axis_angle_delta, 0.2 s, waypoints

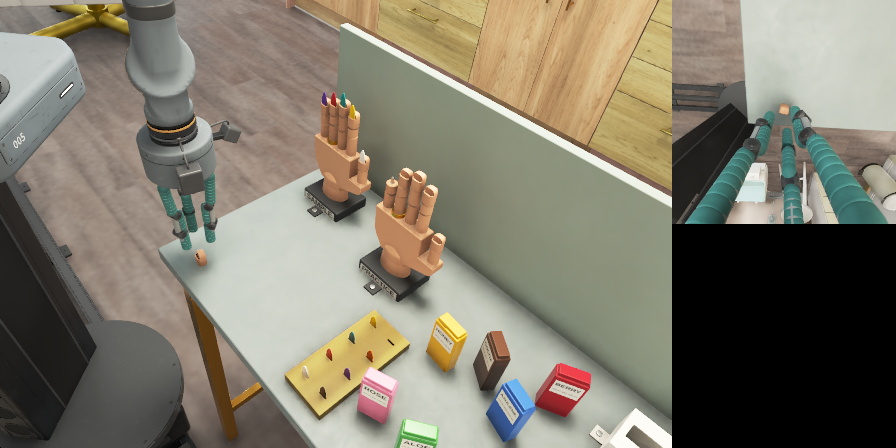R 359 16 73, 0 0 -100, 100 6 0, 30. Base. Camera 625 -529 682, -5 70 -71, 99 11 4

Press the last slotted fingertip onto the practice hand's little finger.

position: -0.1 0.0 -0.9; rotation: 0.93 0.33 0.13 0.2
base: 0.0 0.0 0.0
